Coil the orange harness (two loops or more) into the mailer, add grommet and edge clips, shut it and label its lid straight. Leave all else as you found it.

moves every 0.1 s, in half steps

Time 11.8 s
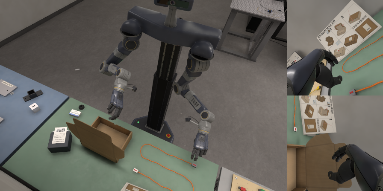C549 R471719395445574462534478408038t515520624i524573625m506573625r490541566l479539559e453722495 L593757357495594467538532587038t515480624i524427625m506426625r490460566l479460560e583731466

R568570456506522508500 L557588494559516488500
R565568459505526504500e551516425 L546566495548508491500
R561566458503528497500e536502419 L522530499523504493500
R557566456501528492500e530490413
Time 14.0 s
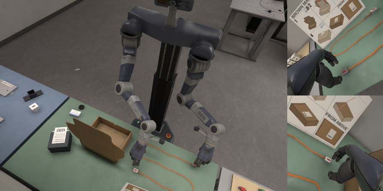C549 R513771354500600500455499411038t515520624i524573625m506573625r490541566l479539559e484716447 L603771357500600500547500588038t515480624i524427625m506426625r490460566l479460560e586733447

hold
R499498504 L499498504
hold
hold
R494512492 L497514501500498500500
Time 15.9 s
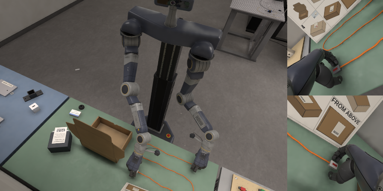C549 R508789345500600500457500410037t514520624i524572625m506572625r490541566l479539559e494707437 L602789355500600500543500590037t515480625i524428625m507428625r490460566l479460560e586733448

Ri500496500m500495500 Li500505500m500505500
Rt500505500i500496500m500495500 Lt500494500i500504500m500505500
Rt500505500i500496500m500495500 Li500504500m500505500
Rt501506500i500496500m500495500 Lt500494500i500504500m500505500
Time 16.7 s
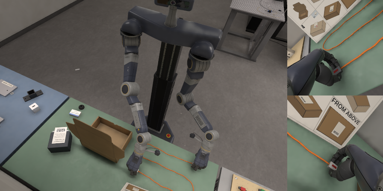C549 R509789345500600500457500410018t515527625i524561625m506559626r490541566l479539559e494707437 L602789356500600501543499590018t515473625i524439625m506441626r490460566l479460560e586733448

Rt500504499i500499500m500499499 Lt500498500i500501500m500501500
Rt501511498i499498499m500497498r500500499 Lt500491498i499503499m500503498r500500499l500500499
Rt502517495i499495498m500494497r500500497l500500498 Lt501484496i499505498m500505497r500500497l500500497
R497504503t502521493i499492497m500492496 Lt501480494i499507497m499507496
Rt502520494m499491496r500500497l501500497 Lr500500497l501500497
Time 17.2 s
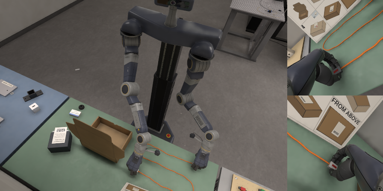C549 R509789345500600500457500410015t515529625i524560625m507559625r490541564l479539558e495707437 L602789356500600500543500590015t515472625i524441625m506442625r490460564l479460557e586733448

Ri498491497m499490496r500500497 Lt502481494i498508497m499509496r500500497
Ri498492497r500500497l501501498 Lr500500497l501499498
Rr500500497l500500498 Lr500500497l500500498
hold
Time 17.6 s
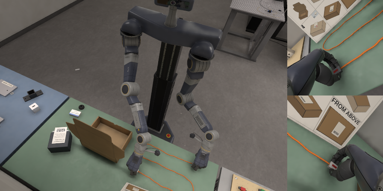C549 R509789345500600500457500410015t515529625i523559625m506558625r490540560l479540555e495707437 L602789356500600500543500590015t515471624i523440625m506442625r490460560l479460554e586733448

R502490511m500491496r500500497l500500498 L499488502m500509497r500499497l500500498
R509468524 L499464502
R515440537 L499440502
R519418551r499501498l500501499e453532539 L499420504t501482495r499499498l500499499
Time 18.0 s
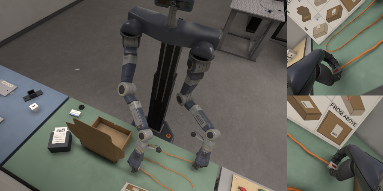C549 R511783349500600500456499410015t515529625i523559625m507558626r491540558l479540553e488713443 L602782355500600500543500590015t515471624i523440625m506442626r491459558l479460553e586733448

R518412557496496499500 L504402501499498496500
R512426553488484498500 L514390490500494483500
R501442547481472500500r500502499l500501499 L521388482503490473500m499509496r500498499l500499499
R493448546480468497500 L524386479503488472500
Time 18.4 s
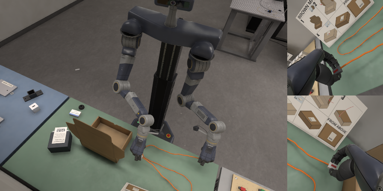C549 R513766359501600491467491406015t515529625i523559625m507558626r490542556l478541552e479721456 L605760353511599501539495592015t515471624i523440625m506442626r490458556l478458551e587733443

R489448545482470496500 L522386478502488471500
R489448545482472496500 L522388478501490473500e516486427
R486450546484472497500 L520390479500490475500
R483452545486474497500 L519392481500490477500
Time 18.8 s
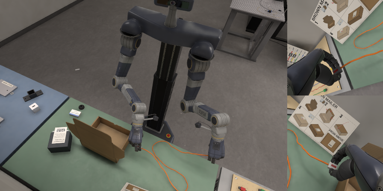C549 R511755368507597478487479403015t515529625i523559625m507558626r490543556l478542551e476728474 L611735348531595503529487595015t515471624i523440625m506442626r490457556l478458551e590730428

R481452542489476496500 L515392482499490478500
R476454540491478497500 L513394481498490482500
R474456540491480497500 L509396480499490485500
R472456539492482497500 L506398483499490485500
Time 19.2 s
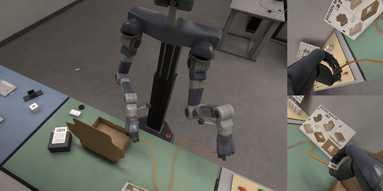C549 R506745377514595472503471404015t515529625i523559625m507558625r490543556l478542551e479731487 L615712343544590505519485597015t515471624i523440625m506442626r490457556l478458551e593721409

R471456536496484499500 L503400486498490489500
R467458533498488499500e495500513 L501398485499488491500e491436423
R464460532500492500500 L498396487500486494500e439424420
R460460531502494501500 L494394487497486497500e404414427
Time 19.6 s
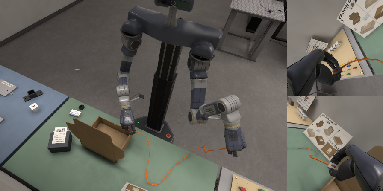C549 R500735384517594471512469406015t515529625i523559625m507558626r490543556l478542551e480732491 L616689340549587509509485598015t515471624i523440625m506442626r490457556l478458551e588707392

R457460532501496503500 L487394487494488498500e415406439
R453458532504498506500 L487388487492486497500e441404450
R450456534506498508500 L489382488489484496500e446398460
R448454535507500511500 L489380488484482497500e433394475
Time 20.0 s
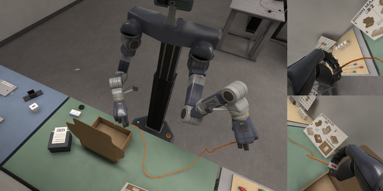C549 R489726390514595474515472405015t515529625i523559625m507558626r490543556l478542551e475731490 L613665336549587509498491600015t515471624i523440625m506442626r490457556l478458551e573685380

R442456535508500513500t500519494m499490495 L486382487482482498500e428394488
R439460536508500513500 L484386486480484497500e432398500
R436462537510502514500 L484392486479484495500e437406510
R436464537512500515500 L484402486477486494500e451424515
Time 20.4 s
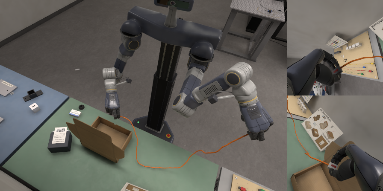C549 R475717398504598480517479404015t515529625i523559625m507558625r490543556l478542551e464727487 L610640332550587503485505599015t515471624i523440625m506442626r490457556l478458551e558662380

R437468536513498513500e467480493 L484412486477488494500t500482494m500510495e475446511
R439472536513498511500e449470493 L486426487477488492500
R443480536513498511500e437472498 L486444487477490492500
R439486536514498509500e449474501 L483462488479494493500
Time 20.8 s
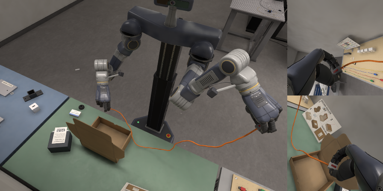C549 R461712406495599489520490402015t515529625i523559625m507558625r490543556l478542551e454722486 L606623328554584493477523595015t515471624i523441625m507442625r490457556l478458551e555654381

R449490531513496505500i500493498e468478502 L486476491483496494500
R475494517 L492490497
L499498502496500499500
hold
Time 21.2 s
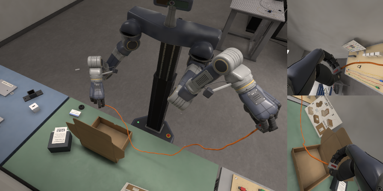C549 R454710410493600494521496402015t515529625i524559625m507558625r490543556l478542551e450719487 L604620326557581487476531592015t514471624i523441625m507442625r490457556l478458551e554655382

R504498501
hold
hold
R501500503 L503500503
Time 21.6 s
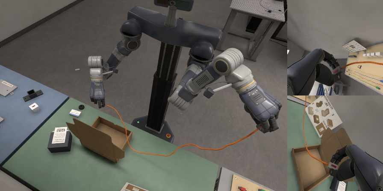C549 R454710410493600494521496402015t515529625i524559625m507558625r490543556l478542551e449719487 L604620326557581487476531592015t514471624i523441625m507442625r490457556l478458551e554655382

hold
Lt502482495i500507498
hold
hold
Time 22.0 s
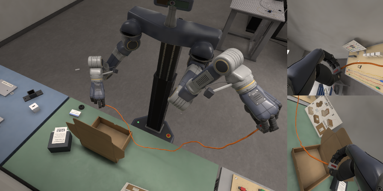C549 R455710410493600494521496402015t515529625i524559625m507558625r490543556l478542551e450719487 L605620326557581487476531592015t515471624i524441625m507442625r490457556l478458551e554655382

hold
hold
hold
hold
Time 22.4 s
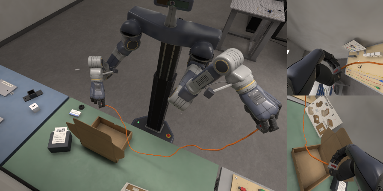C549 R454710410493600494521496402015t515529625i524559625m507558625r490543556l478542551e450719487 L605620326557581487476531592015t515471624i524441625m507442625r490457556l478458551e554655382

hold
hold
hold
hold
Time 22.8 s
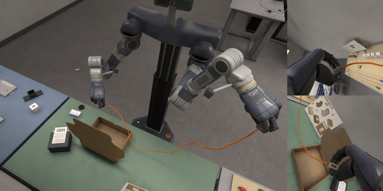C549 R455710410493600494521496402015t515529625i524559625m507558625r490543556l478542551e450719487 L605620326557581487476531592015t515471624i524441625m507442625r490457556l478458551e554655382

hold
hold
hold
hold
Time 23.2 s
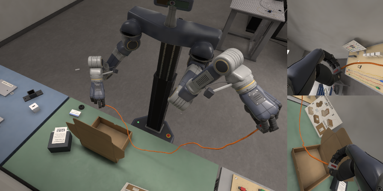C549 R455710410493600494521496402015t515529625i524559625m507558625r490543556l478542551e450719487 L605620326557581487476531592015t515471624i524441625m507442625r490457556l478458551e554655382

R476500519509494503500 L490500499492498493500t503481495
R449502538519488506500 L479502495486496485500
R434502545527480507500t502519495e438450521 L468502495486492474500
R432502551533474509500e419426538 L461502497484488465500
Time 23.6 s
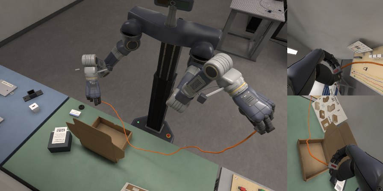C549 R446711416489599506530509405015t515529625i524559625m507558625r490543556l478542551e442713489 L601621325566573483478541589015t515471625i524441625m507442625r490457556l478458551e552663383

R431504554534470512500e419412544 L456504498486484461500
R434506556535466514500e428406545 L456506500487480458500
R439508555536460519500e438398540 L456506500486476455500
R443508555535456522500e451398538 L453508501485476457500
